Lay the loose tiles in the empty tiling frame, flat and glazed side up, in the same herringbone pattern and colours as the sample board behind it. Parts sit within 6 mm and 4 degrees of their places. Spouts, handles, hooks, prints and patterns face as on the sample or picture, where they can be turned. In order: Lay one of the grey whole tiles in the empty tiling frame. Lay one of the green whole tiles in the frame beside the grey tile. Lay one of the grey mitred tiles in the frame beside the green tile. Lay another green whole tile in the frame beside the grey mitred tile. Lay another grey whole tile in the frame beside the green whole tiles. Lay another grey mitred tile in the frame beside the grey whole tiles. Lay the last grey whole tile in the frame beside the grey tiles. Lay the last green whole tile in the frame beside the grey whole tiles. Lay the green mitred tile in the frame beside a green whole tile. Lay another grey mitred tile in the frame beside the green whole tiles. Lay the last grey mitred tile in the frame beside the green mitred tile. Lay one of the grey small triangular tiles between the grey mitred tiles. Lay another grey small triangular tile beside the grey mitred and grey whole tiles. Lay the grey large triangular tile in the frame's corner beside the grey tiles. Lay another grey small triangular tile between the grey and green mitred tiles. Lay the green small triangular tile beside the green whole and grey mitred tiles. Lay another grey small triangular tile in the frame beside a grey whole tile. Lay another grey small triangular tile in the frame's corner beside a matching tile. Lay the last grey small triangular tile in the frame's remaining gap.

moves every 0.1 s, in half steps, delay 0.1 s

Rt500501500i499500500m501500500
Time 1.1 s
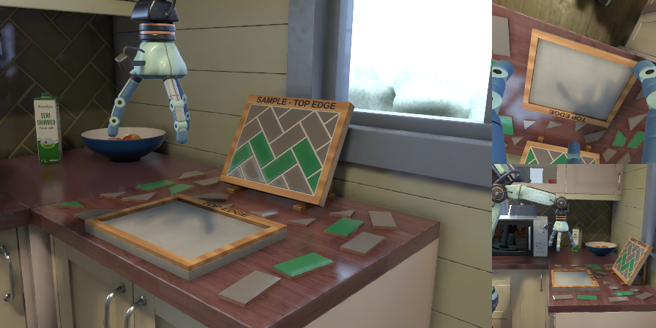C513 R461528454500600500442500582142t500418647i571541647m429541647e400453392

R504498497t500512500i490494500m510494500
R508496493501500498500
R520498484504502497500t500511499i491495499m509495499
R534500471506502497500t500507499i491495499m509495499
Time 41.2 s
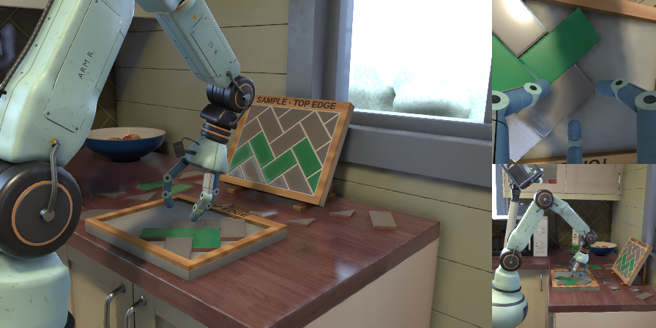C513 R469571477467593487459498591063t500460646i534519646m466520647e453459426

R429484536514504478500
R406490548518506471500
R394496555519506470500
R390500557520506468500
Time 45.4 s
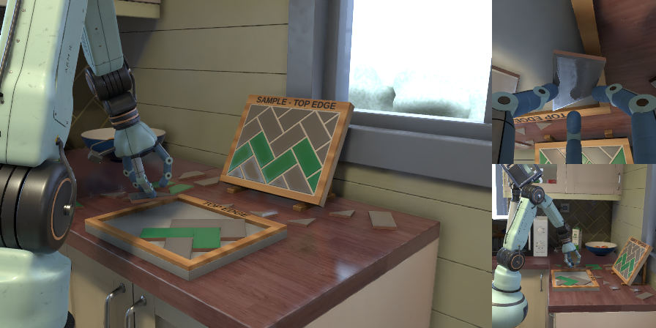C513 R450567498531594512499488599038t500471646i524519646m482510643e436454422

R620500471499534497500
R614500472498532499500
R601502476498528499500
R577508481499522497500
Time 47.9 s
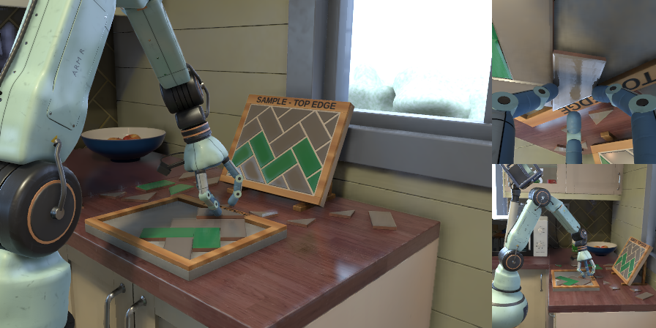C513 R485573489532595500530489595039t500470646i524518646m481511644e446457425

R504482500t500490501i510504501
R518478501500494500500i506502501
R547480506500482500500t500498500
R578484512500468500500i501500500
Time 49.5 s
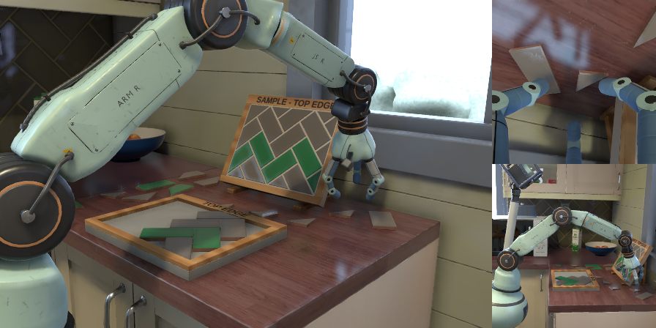C513 R562568503512594530430487570066t500459647i535521647m465520647e486484435

R557536509501474498500
R527530506501488498500
R507514504
hold
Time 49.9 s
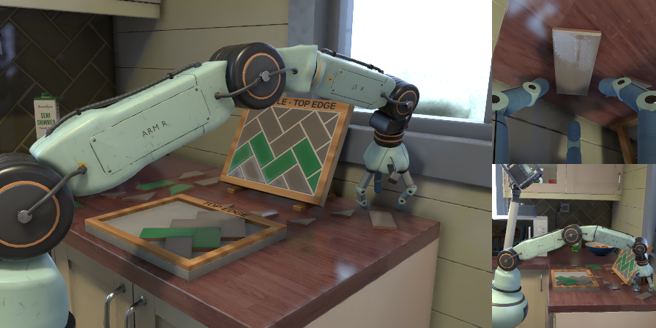C513 R575575505506594533417486554066t500459647i535521647m465520647e499504437

hold
R500508500
R501516498
R501522498500502500500
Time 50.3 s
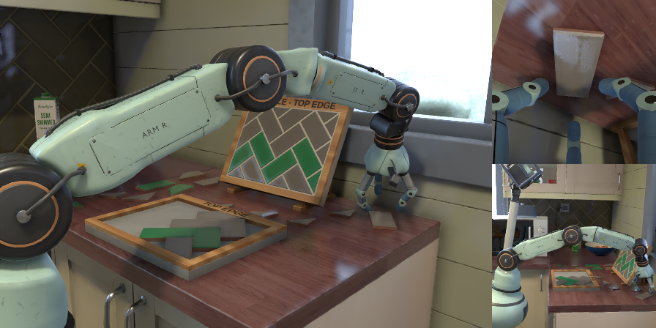C513 R575576505506594533417486554066t500459647i535521647m465520647e499504437

R498522499
R499516502
R500510500
R500506500
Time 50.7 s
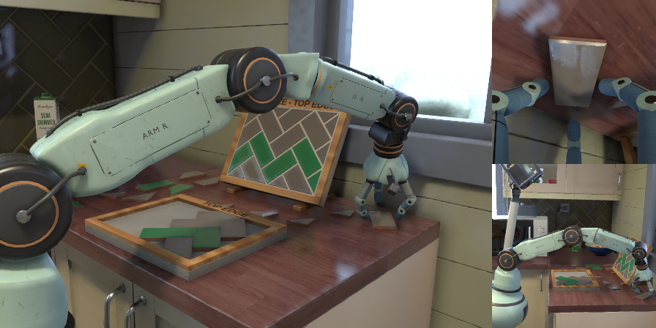C513 R575580505506594533417486555066t500459647i535521647m465520647e499505438

R500502500
hold
hold
Rt500512500i490494500m511494500
hold
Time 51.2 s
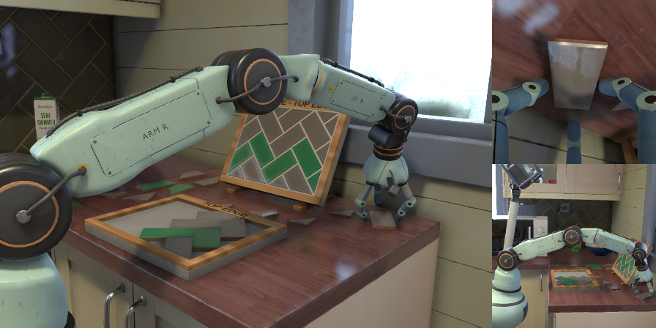C513 R575581505506594533417486555066t500459647i535521647m465520647e499505438

Rt500513500i489494500m511494500
Rt500500499i498499499m502499499
Rt500508498i490494497m508495497
Rt500509497i489492496m509495496
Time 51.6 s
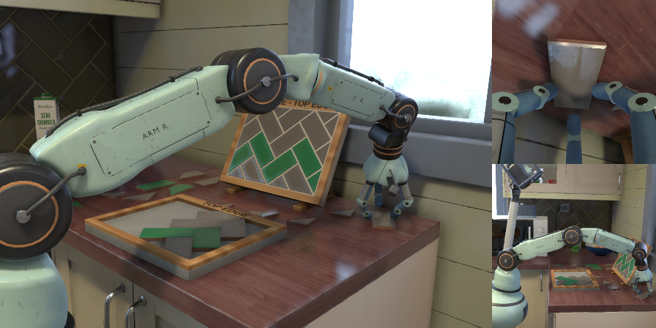C513 R575580505506594533417486555045t500469647i527517647m475514647e499505438

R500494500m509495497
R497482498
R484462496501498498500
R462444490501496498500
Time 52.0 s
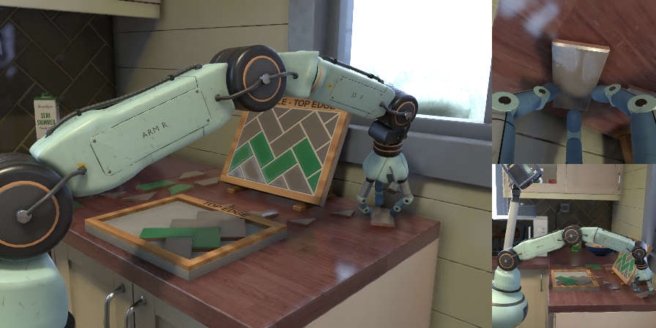C513 R575578504506594533417486555036t500471647i523519646m484509643e499504438

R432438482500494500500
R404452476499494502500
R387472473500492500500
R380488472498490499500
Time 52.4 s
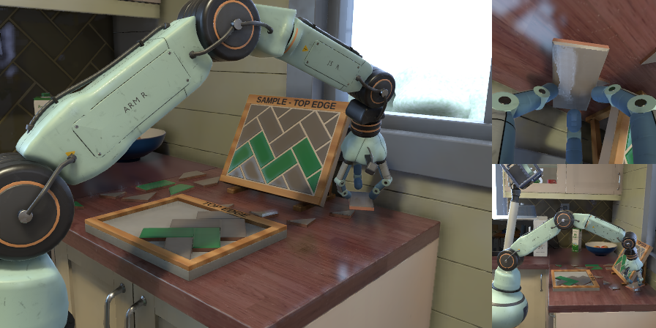C513 R559567500506594534415487551031t500473646i521516646m485509643e488485433

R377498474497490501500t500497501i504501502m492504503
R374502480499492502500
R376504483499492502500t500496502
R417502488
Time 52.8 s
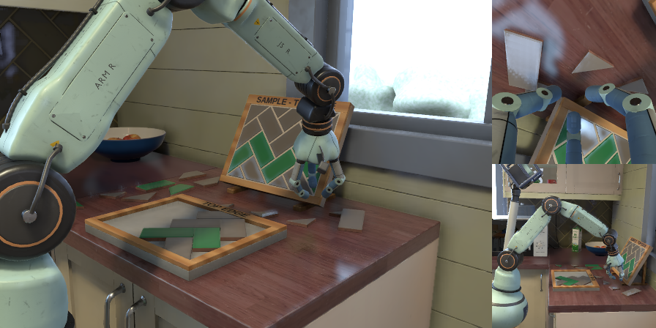C513 R532566495505594535412488546034t500474646i522512646m479512646e471467427

R470500497
hold
R502500501500500500500t500498500i502501500m499501500
R509498500501502498500t500486500i512507500m488507500
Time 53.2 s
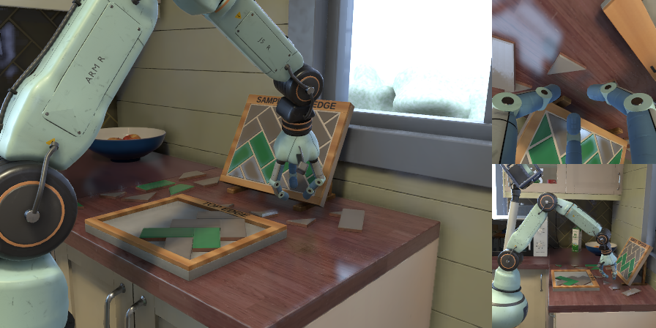C513 R525566494504594534411487544037t500474646i523513646m477513646e465463424

R526494503503506499500t500486500i512507500m488508500
R561496509506514501500i510506500
R600498517508522502500m495503500
R620510519509526500500
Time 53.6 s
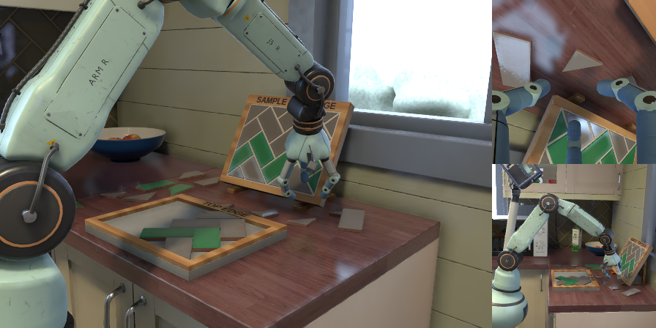C513 R534565496506593537415486550063t500460647i534520647m466520646e467465425

R623526518512526500500
R595534514510522499500
R555538508506514497500
R521526503
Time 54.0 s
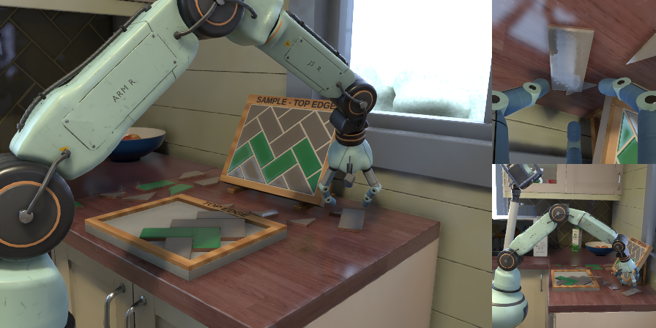C513 R557571500512591541424482563065t500459647i535520647m465520646e482477430

R506512501501502498500
hold
hold
hold
R497506498
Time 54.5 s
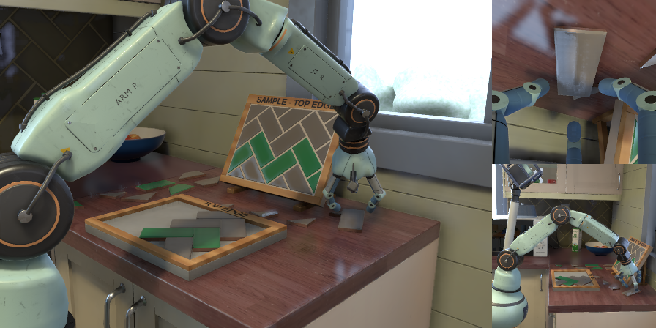C513 R558574500514590541425482564065t500459647i535520647m465520646e484479431

R495514497
R497520498501500498500
R498520499
R500516500
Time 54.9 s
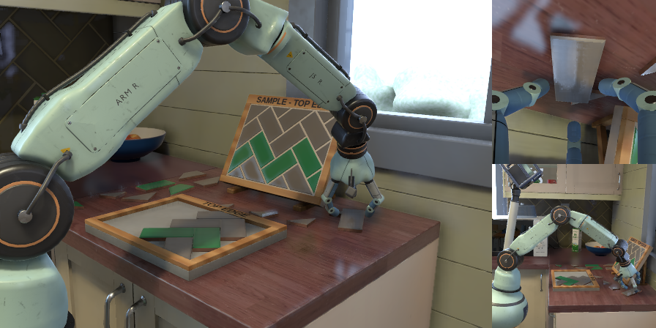C513 R558577499514590542425482564065t500459647i535521647m465520646e484479431

R500512500
hold
hold
hold
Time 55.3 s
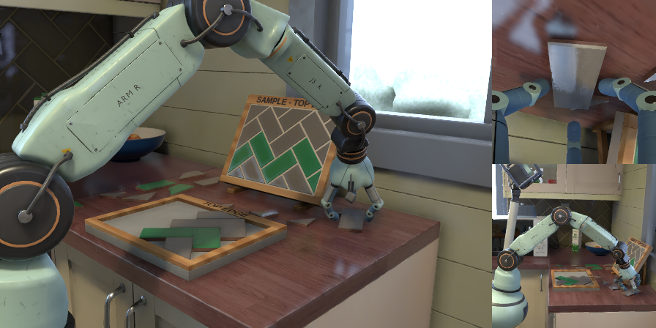C513 R558579499514590542425482564065t500459647i535521647m465520646e484480431

Rt500512500i490494500m510494500
hold
Rt500512500i490494500m510494500
Rt500502499i496498499m503498499
Rt500505498i493495497m506497498
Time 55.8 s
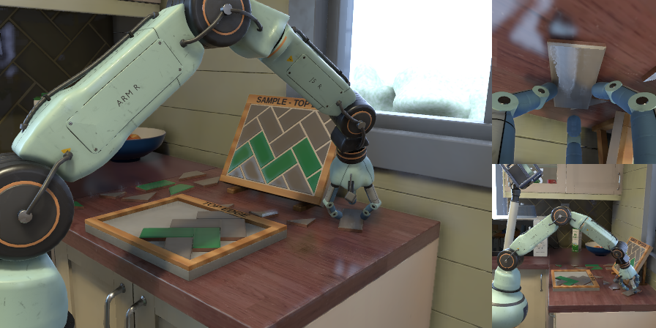C513 R558578499514590542425482564045t500470647i527516647m474515646e484480431

Rt500507497i491494496m507496497
R500494500i492494497
R497482501
R484462500500498500500m501499500
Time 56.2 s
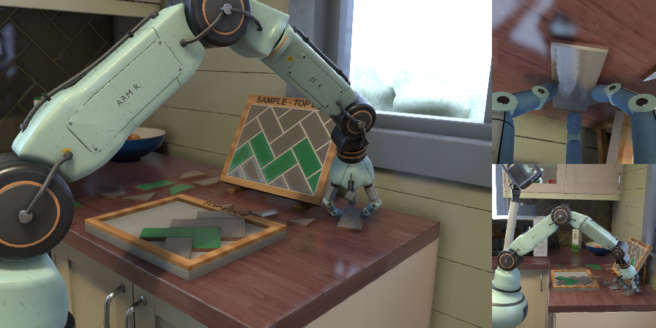C513 R558578499514590542425482564039t500470646i524518646m481511644e484480431

R464444498499494502500
R438440500497490501500
R409452499496488500500
R390470500496486500500
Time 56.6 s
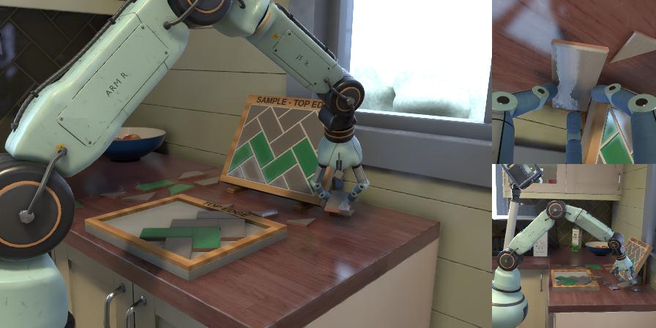C513 R548567499512590541422483560039t500470646i524518646m481511644e477473429

R382486498496484503500
R379498499495484502500
R381500500495486502500
R381500500495486502500
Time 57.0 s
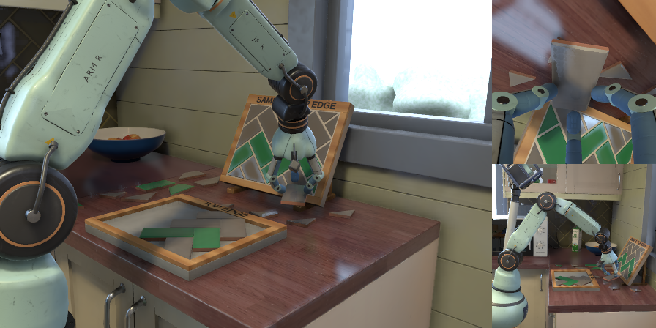C513 R522564499508592539416485552038t500470646i524518646m481511644e463462424

R380500497496486503500
R382500498496484503500
R381500500496484500500
R384500499496486500500
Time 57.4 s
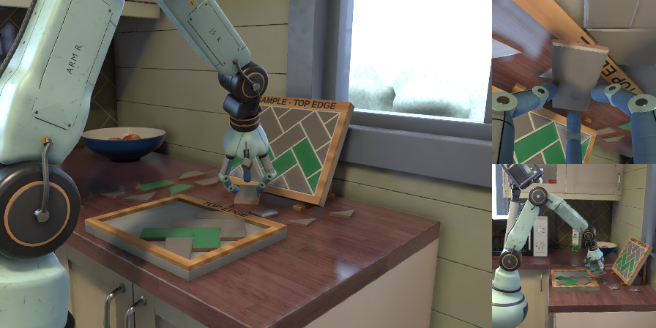C513 R496564498504593537411486543038t500470646i524518646m481511644e451456419

R381500500495486502500
R388504499496486503500
R403512501497486501500
R429520499497490501500
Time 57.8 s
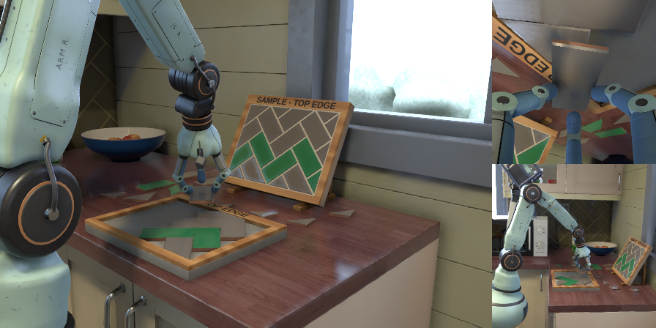C513 R471565497500594535407488534038t500470646i524518646m481511644e443452413

R459524500
R484520500499498502500
R495508502
hold
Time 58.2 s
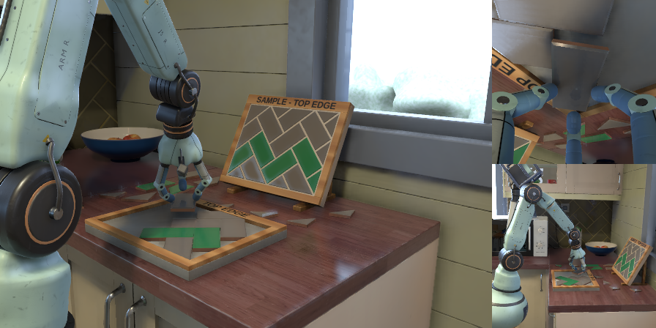C513 R464569497499594534406488531038t500470646i524518646m481511644e442452414

hold
hold
R500504500
R497510501499500497500
R496512500
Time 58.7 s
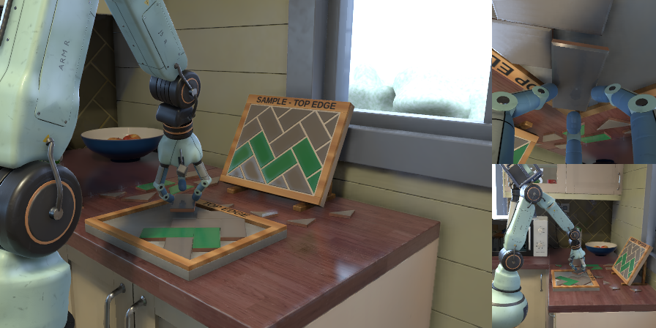C513 R463569497499594534406488531038t500470646i524518646m481511644e442452414

R498514499499500497500
R500514500
R500512500
R504506497
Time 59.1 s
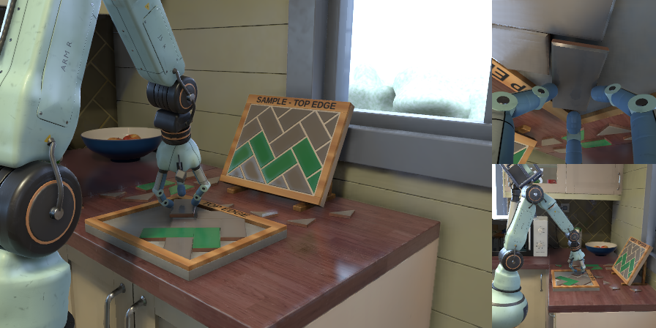C513 R463572497501594533405490531038t500470646i524518646m481511644e443453416

R507502495500498500500
R506500497
hold
hold
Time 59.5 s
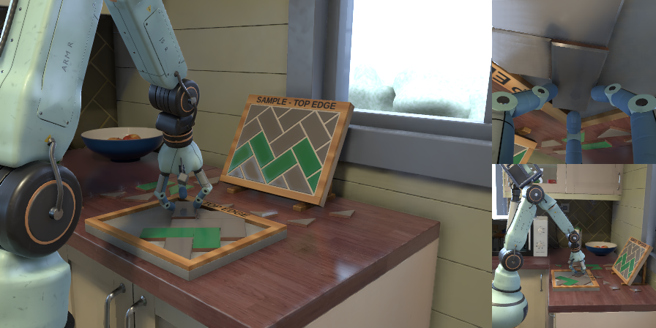C513 R464573496500594533405490530038t500470646i524518646m481511644e443453416

R500500500
hold
Rt500503499i498495499m496503501
R500496500t500495500i506500500m489507502
R500492500t500490501i511503501m484509503
R500488500t500489501i512504501m487508502
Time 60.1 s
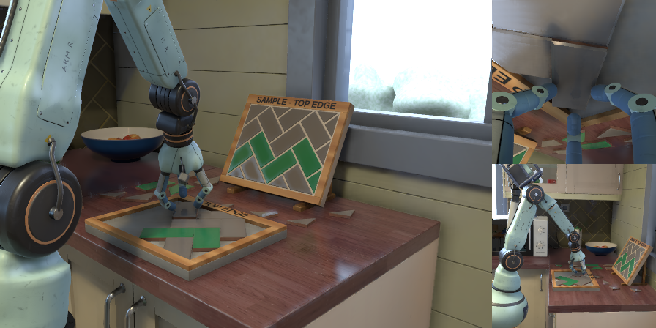C513 R464573497500594533405490530045t500468646i526517646m475514645e443453416

R502480505t500493500i508503500
R502470517495500502500
R505466549474498510500i501500500
R512468578455496518500m499500500
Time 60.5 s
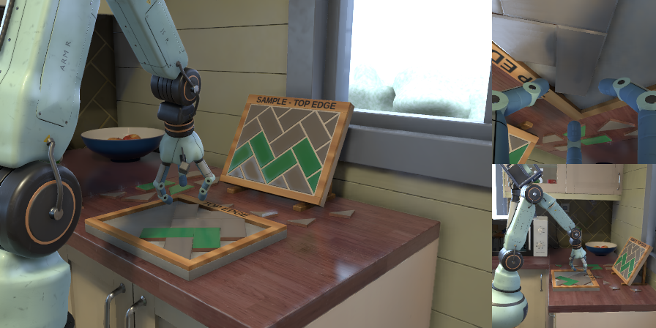C513 R464568499499596529405490530066t500459647i536520646m465520647e443452415

R513482571459496516500
R509494546474496510500
R501498519487498507500
R500500504
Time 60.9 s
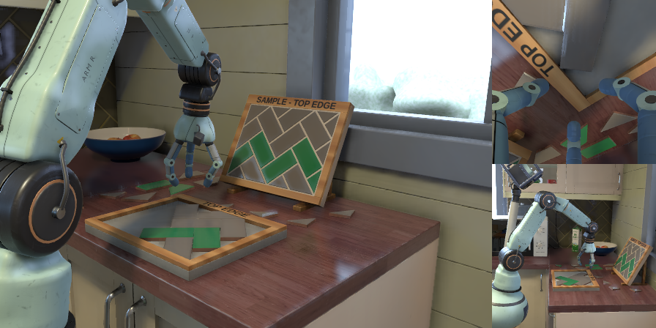C513 R466564511489599504405488530066t500459646i536520647m465520647e448461434

hold
hold
hold
B500503500
B500508500
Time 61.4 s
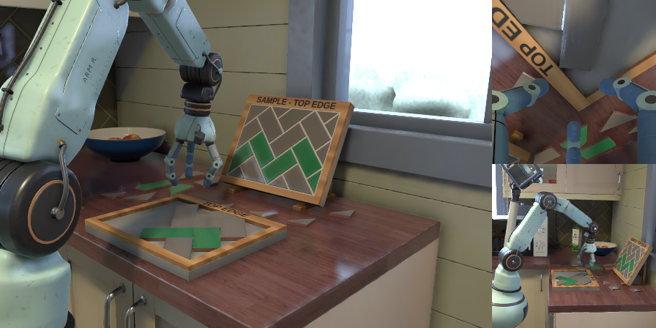C513 R466565511488599503406488531066t500459646i536520647m465520647e449462435

B501514500
B501519500
B501523500
B501527500
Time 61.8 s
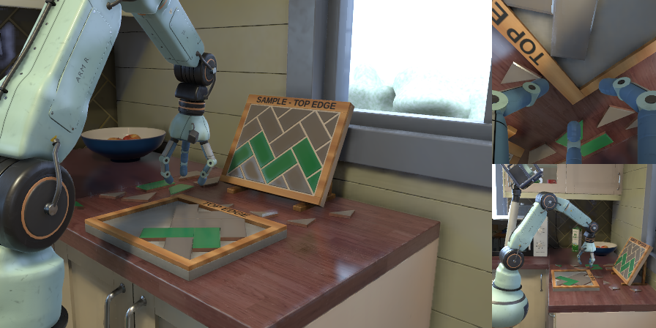C513 R461565516488599503406488531066t500459646i536520647m465520647e445462439

B502531501
B502534501
B502535500
B501536500
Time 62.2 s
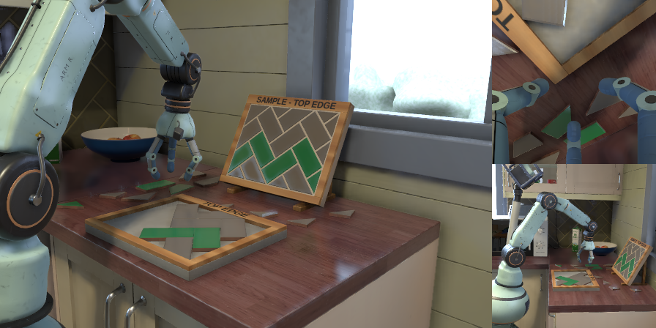C513 R451565526488599503406488530066t500459646i536520647m465520647e436462448

B501536501
B502535501
B502533500
B502531500
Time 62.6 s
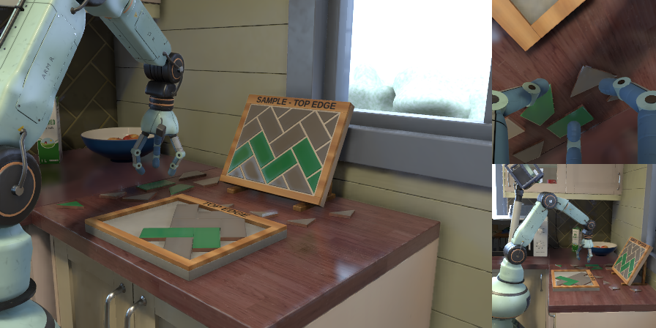C513 R440565537488599503405488530066t500459646i536520647m465520647e425462459

B501528500
B501524500
B501520500
B501515500
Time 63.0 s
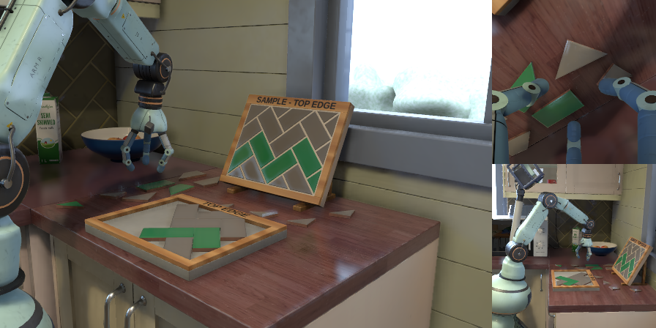C513 R432565545488599503405488530066t500459646i536520647m465520647e416462468

B500509500
hold
hold
hold
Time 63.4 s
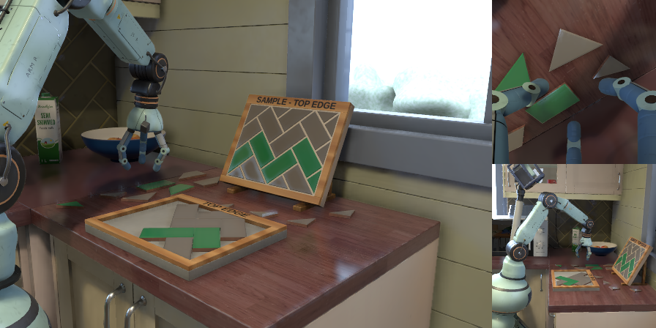C513 R429565547488599503405488530066t500459646i536520647m465520647e413462471

hold
hold
hold
R500500500
hold
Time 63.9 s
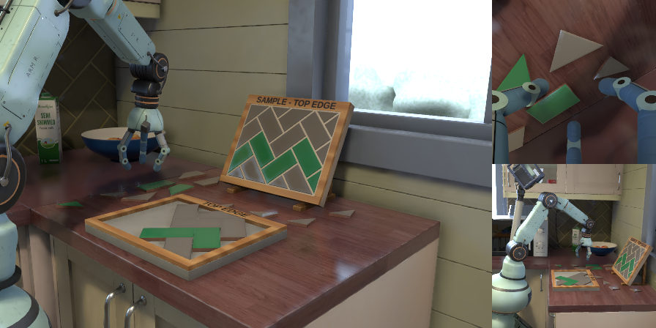C513 R430565547488599503405488530066t500459646i536520647m465520647e413462471

hold
R503498515492500502500
R504500534483498506500
R509518558471496511500
R509538574462496515500
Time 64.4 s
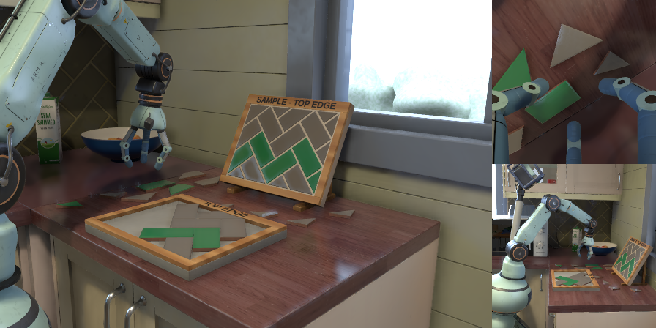C513 R430565552485599494406488530066t500459646i536520647m465520647e415466477

R508548567464496514500
R504546539479498509500
R502534513
R499516502
